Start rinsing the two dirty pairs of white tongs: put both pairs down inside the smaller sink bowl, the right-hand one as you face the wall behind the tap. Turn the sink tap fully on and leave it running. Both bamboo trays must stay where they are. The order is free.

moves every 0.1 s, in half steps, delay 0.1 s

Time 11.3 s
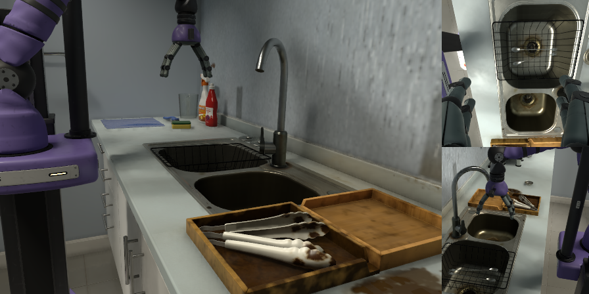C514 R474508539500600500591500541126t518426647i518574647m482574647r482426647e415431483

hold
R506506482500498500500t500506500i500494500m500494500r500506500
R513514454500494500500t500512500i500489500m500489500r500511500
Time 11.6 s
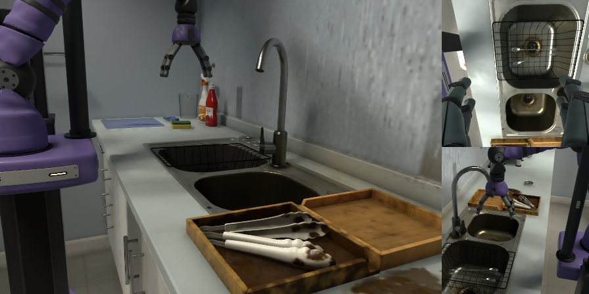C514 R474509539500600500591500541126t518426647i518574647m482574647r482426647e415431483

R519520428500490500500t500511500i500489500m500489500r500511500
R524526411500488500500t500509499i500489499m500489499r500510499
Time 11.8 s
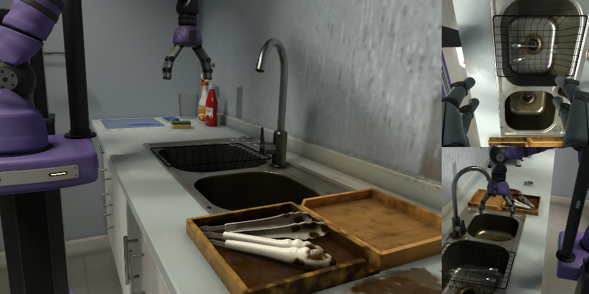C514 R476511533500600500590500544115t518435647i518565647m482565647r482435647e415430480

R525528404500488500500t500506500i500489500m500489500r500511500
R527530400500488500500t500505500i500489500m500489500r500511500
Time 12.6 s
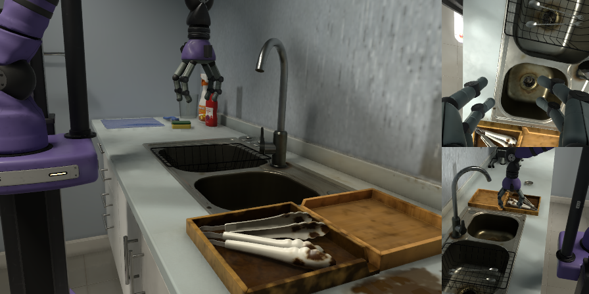C514 R488524489500600501580500561070t518453647i518539647m482539647r482461647e415428465

R526530401498488501500t500509500i500495500m500495500r500505500
R529530401500488500500t500511500i500495500m500495500r500505500
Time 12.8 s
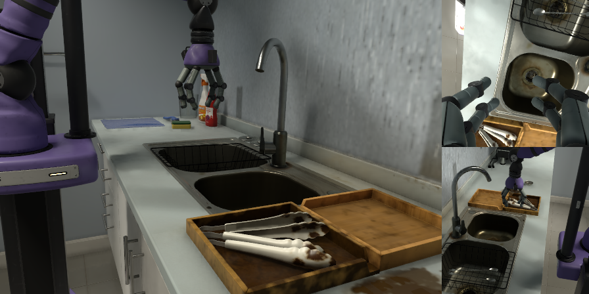C514 R491527478500600500577500564058t518458647i518532647m482532647r482468647e417428462

R527530400500486500500t500512500i500497500m500497500r500504500
R527528400499486498500t500503500i500492499m500492499r500508499e526516469
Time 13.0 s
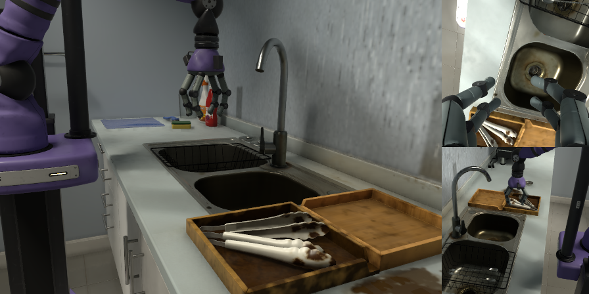C514 R494530468500600500573500568050t518465647i518530647m482530647r482469647e420430458

R527530400499488498500t500510498i500481495m500481495r500520495e526518469
R527530403500488500500t500501500i500499500m500499500r500501500
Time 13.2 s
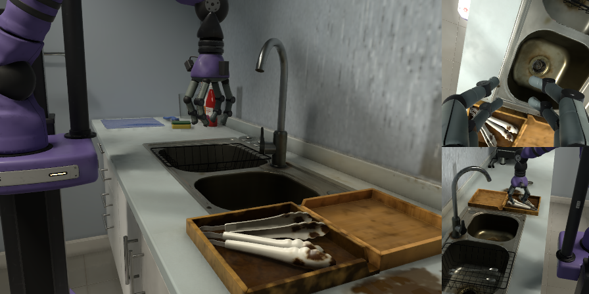C514 R497534456500600500570500572042t518468647i518526646m482526646r482474646e423432454

R526530401500488500500t500503500i500505501m500505501r500495501
R527530400499488498500
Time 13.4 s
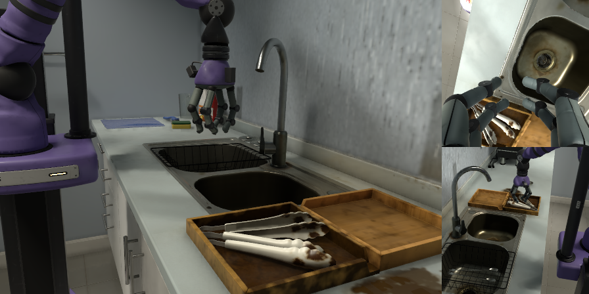C514 R500537445500600501566500575032t518472646i518521645m482521645r482480645e426434450

R526528401499486498500
R526530401500486500500
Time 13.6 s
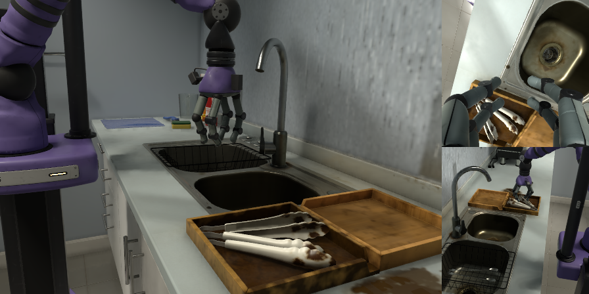C514 R503540434500600500562500578039t518472646i518527647m482527647r482473647e429437445

R526530401500488500500
R529530401500488500500
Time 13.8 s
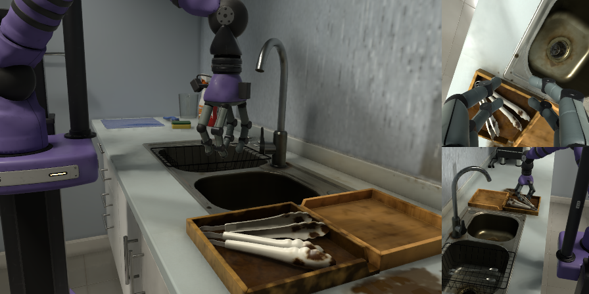C514 R506544423500600501558500581040t518472646i518528647m482528647r482472647e433441439

R529530401499488498500
R527530400499488498500
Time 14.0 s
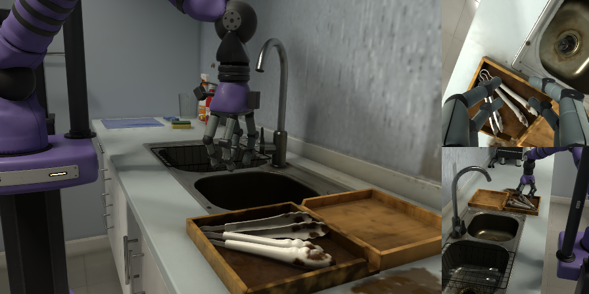C514 R509547413500600501554500584040t518472646i518528647m482528647r482472647e436446433

R525528404499488498500
R525528407500488500500
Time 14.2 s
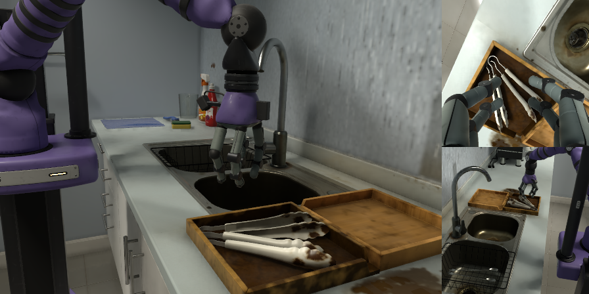C514 R512550401500600501550500586040t518472646i518528647m482528647r482472647e439452427

R520524419500488500500
R516518436499492498500
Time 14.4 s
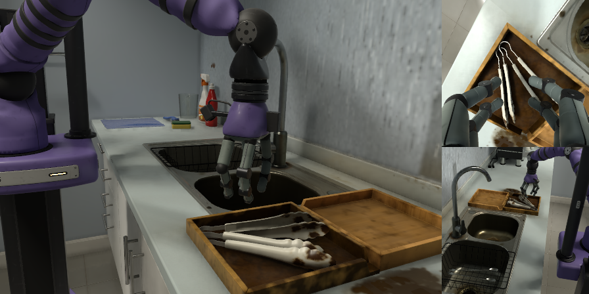C514 R515554392499600501546499589040t518472646i518528647m482528647r482472647e442459421

R510510462499496498500
R504504486
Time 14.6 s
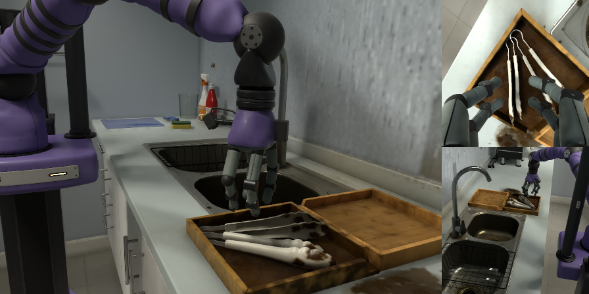C514 R516555385500600501544499590040t518472646i518528647m482528647r482472647e444465417

hold
hold
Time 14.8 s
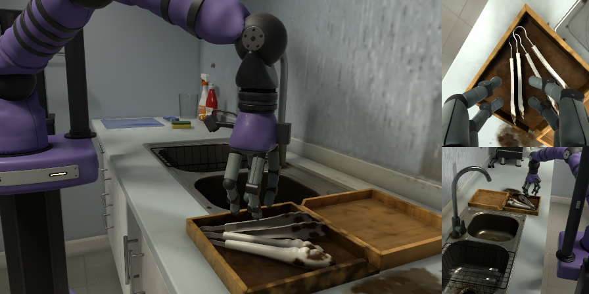C514 R517556384500600501544499590040t518472646i518528647m482528647r482472647e444466416

hold
R503502500499500498500
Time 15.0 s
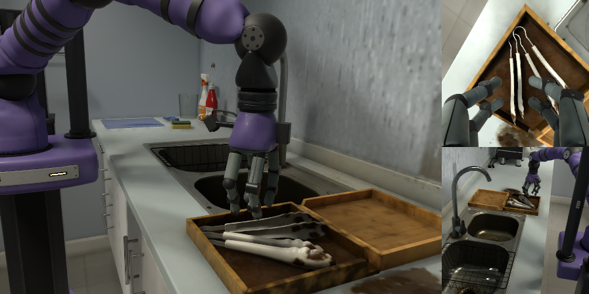C514 R517556385500600501544500590040t518472646i518528647m482528647r482472647e444466416

R516516494496500495500
R529534488495500491500
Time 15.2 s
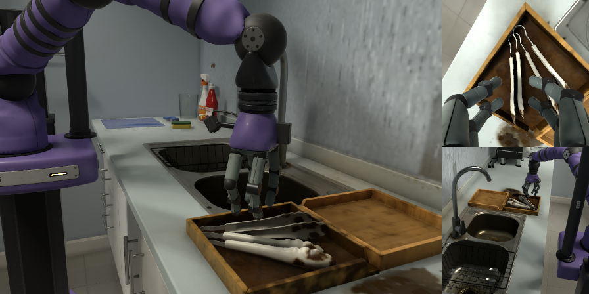C514 R517556384501600500544500590040t518472646i518528647m482528647r482472647e444466416

R535544483495502488500
R534542484495502488500
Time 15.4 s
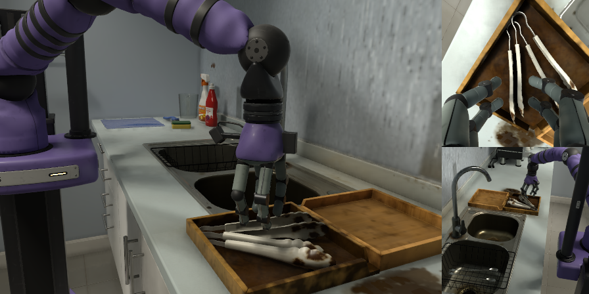C514 R521561383505600498544500590040t518472646i518528647m482528647r482472647e446469416

R523540490496500493500
R512540495497500497500
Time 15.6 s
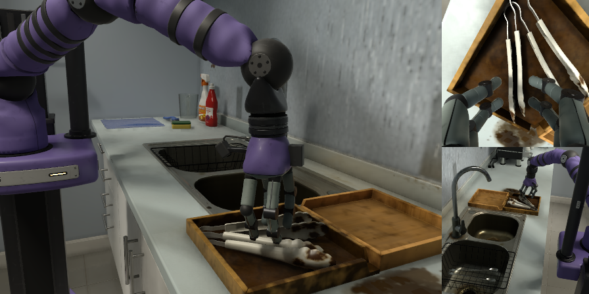C514 R525565381508600496544500590040t518472646i518528647m482528647r482472647e448473415

R505536496
R502530499
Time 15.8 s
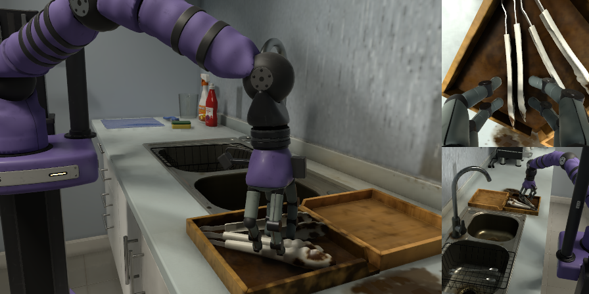C514 R526570381509600496544500590040t518472646i518528647m482528647r482472647e449476414

R500518500
R498506501
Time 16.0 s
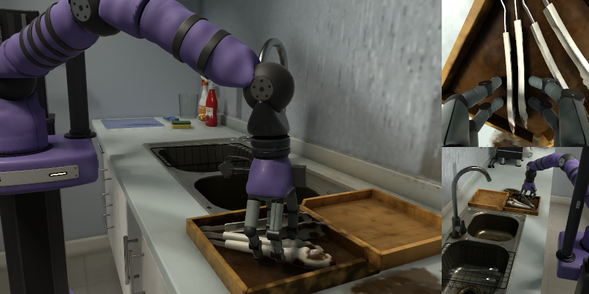C514 R526573380509600496544500590040t518472646i518528647m482528647r482472647e450478414

hold
hold
hold
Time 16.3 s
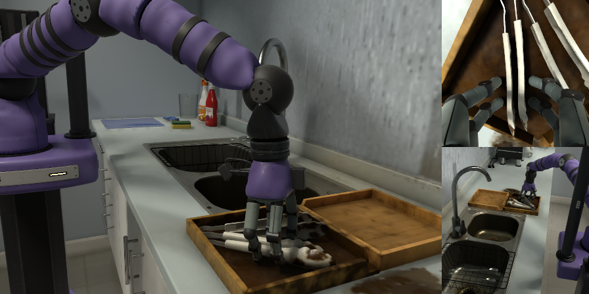C514 R526573380509599496544500590040t518472646i518528647m482528647r482472647e450478414

hold
Rt500505500i500495500m500495500r500505500
hold
Rt500505500i500495500m500495500r500505500
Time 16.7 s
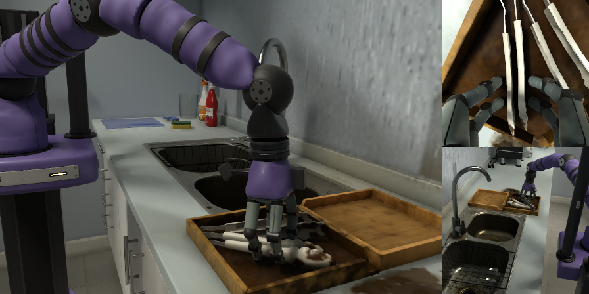C514 R526573380509599496544500590035t518475646i518526647m482526647r482474647e450478414

Rt500505500i500495500m500495500r500505500
Rt500505500i500495500m500495500r500505500
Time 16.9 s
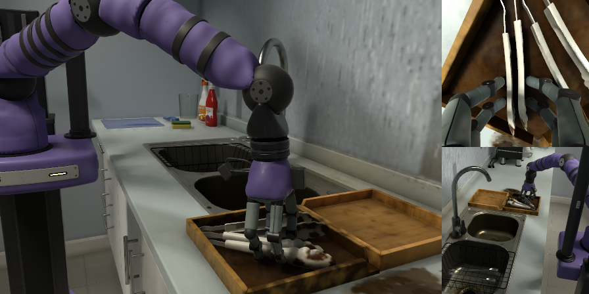C514 R526573380509599496544500590030t518478646i518523647m482523647r482477647e450478414

Rt500505500i500495500m500495500r500505500
Rt500505500i500495500m500495500r500505500
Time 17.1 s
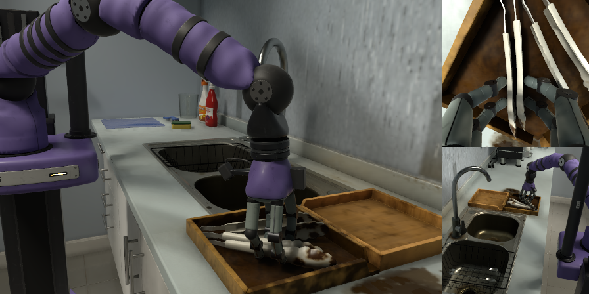C514 R526573380509599496544500590023t518481646i518520647m482520647r482480647e450478414

Rt500505500i500495500m500495500r500505500
Rt500505500i500495500m500499500r500505500
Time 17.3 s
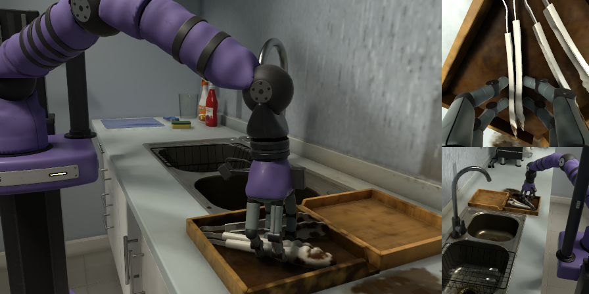C514 R526573380509599496544500590018t518484647i518517647m482518647r482482647e450478414

Rt500502500i500495500r500500499
Rt500508497i500487495m500486495r500514495
Rt500517492i500475487m500472487r500526487
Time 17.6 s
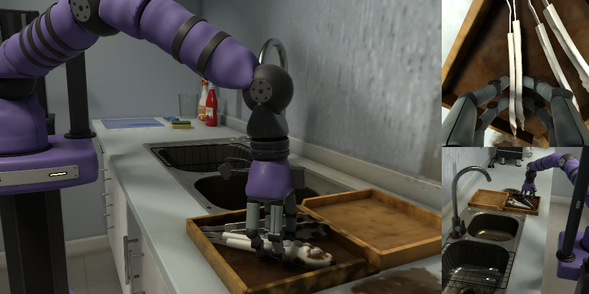C514 R526573380509599496544500590015t518485647i518516647m482518647r482483647e450478414

Rt500524487i500466480m500464480r500536480
hold
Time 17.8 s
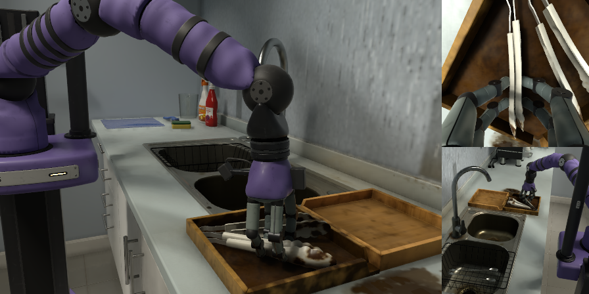C514 R526573381509600496544500590012t518486646i518514646m482516646r482484646e450478414

R500488500
R500468500
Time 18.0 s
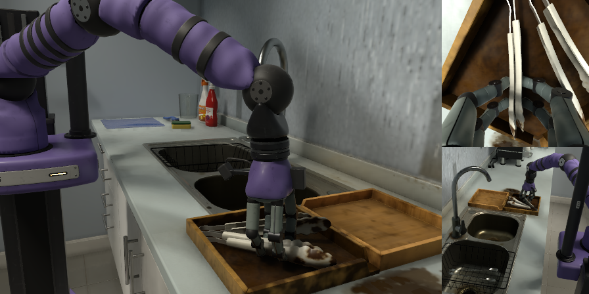C514 R526573381509600496544500590011t518487646i518514646m482515646r482484646e450478414

R500450500
R500440500
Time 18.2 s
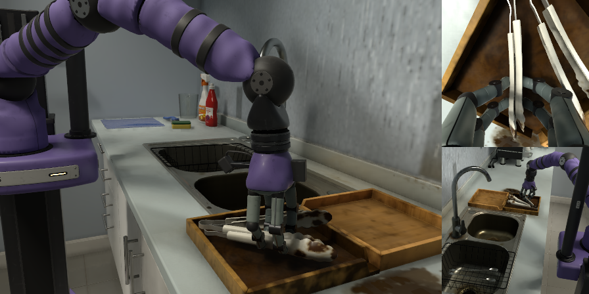C514 R526569380509599496544500590011t518487646i518514646m482516646r482485646e449477414

R500442500
R500452500
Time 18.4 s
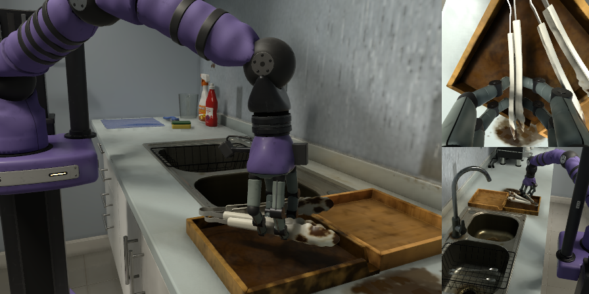C514 R526562380509599495544500590011t518487646i518514646m482516646r482485646e448474415

R500470500
R498488501
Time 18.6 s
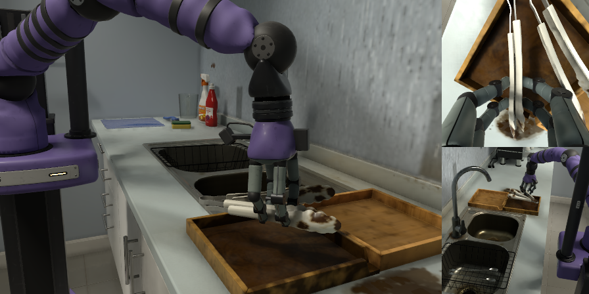C514 R526557380509599495544500590011t518487646i518514646m482516646r482485646e447472415

hold
hold
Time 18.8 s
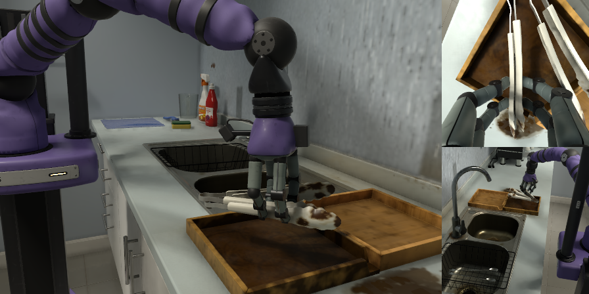C514 R526557380509599495544500590011t518487646i518514646m482516646r482485646e447471415

R504498529502496499500
R506500559506494498500
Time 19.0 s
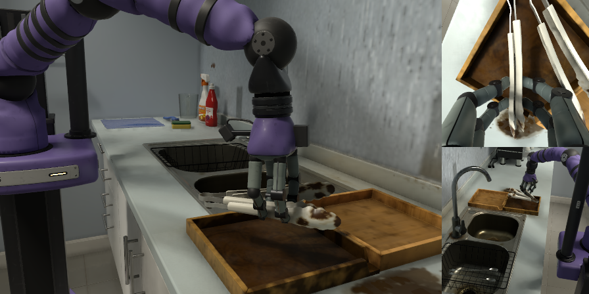C514 R526557381509599496544500590011t518487646i518514646m482516646r482485646e447471415

R508498583506490498500e501470531
R507500591507488499500
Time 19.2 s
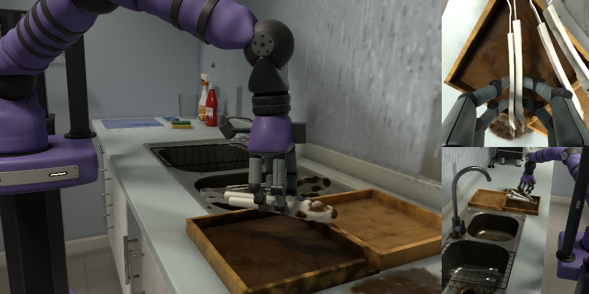C514 R527557389510599498541497591011t518487646i518514646m482516646r482485646e447468417

R508500598509488498500
R508502598509488498500
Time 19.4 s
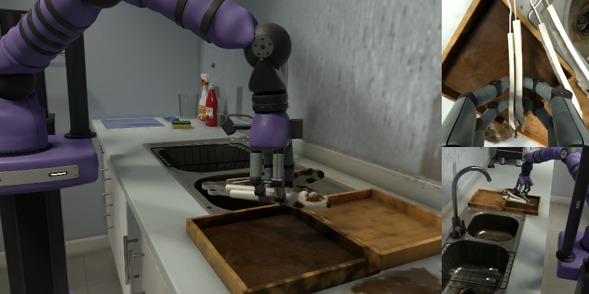C514 R528557400511599501537495593011t518487646i518514646m482516646r482485646e447465421

R510500600509488498500
R511500601509488498500
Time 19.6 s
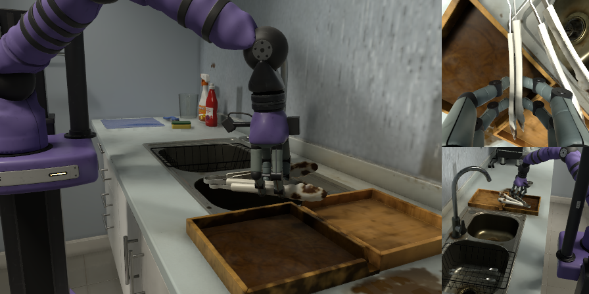C514 R529557411511599505533492594011t518487646i518514646m482516646r482485646e447463424

R510500600509488498500
R507500600511488498500
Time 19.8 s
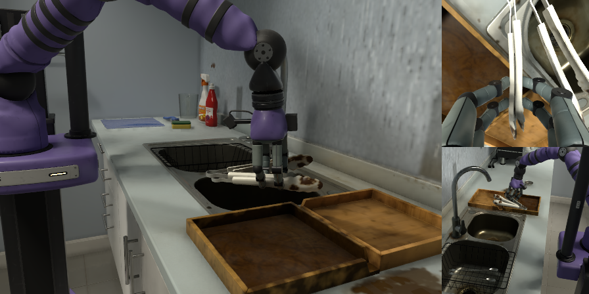C514 R530557422512599508528489595011t518487646i518514646m482516646r482485646e447461427

R508500601510488496500
R508502598509490498500
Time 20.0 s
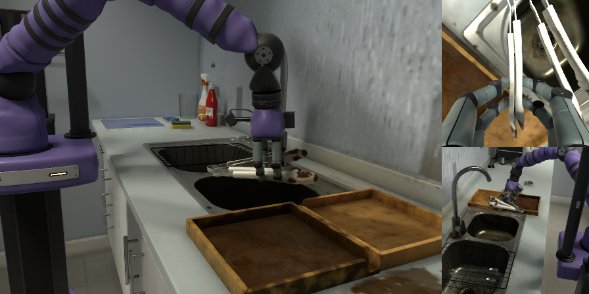C514 R531558433512598513524484596011t518487646i518514646m482516646r482485646e448460430

R507516597507490499500
R506532590504490499500
